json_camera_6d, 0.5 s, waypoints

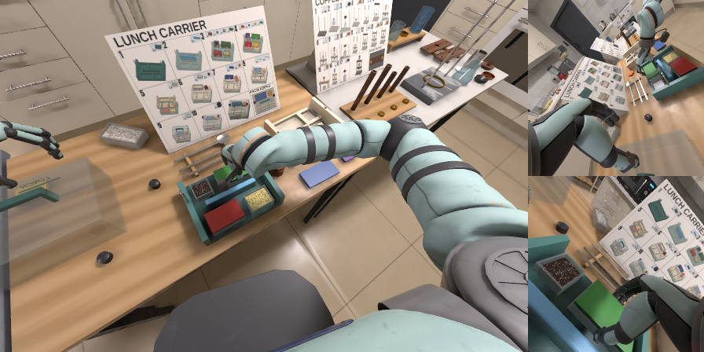R -84 -17 539, -6 52 85, -54 -74 41, 49, tips 12 6 104, 18 67 105, 3 67 106. L -380 -15 322, -6 50 86, -53 72 -45, 57, tips 13 -4 105, 18 -74 105, 4 -74 105. Base. Camera 507, 6 -50 -86
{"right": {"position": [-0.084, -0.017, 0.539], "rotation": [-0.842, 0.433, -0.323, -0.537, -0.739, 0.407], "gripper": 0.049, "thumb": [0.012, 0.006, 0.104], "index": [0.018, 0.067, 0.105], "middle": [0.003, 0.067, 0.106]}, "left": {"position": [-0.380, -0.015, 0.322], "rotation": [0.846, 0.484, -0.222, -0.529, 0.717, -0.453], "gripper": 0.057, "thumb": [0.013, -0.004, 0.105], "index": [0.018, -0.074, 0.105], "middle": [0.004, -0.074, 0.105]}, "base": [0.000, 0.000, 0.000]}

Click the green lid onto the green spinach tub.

{"right": {"position": [-0.083, -0.016, 0.539], "rotation": [-0.841, 0.436, -0.320, -0.537, -0.741, 0.403], "gripper": 0.059, "thumb": [0.012, 0.004, 0.105], "index": [0.018, 0.074, 0.105], "middle": [0.003, 0.075, 0.106]}, "left": {"position": [-0.380, -0.015, 0.322], "rotation": [0.846, 0.484, -0.222, -0.529, 0.717, -0.453], "gripper": 0.057, "thumb": [0.013, -0.005, 0.105], "index": [0.018, -0.073, 0.105], "middle": [0.004, -0.074, 0.105]}, "base": [0.000, 0.000, 0.000]}
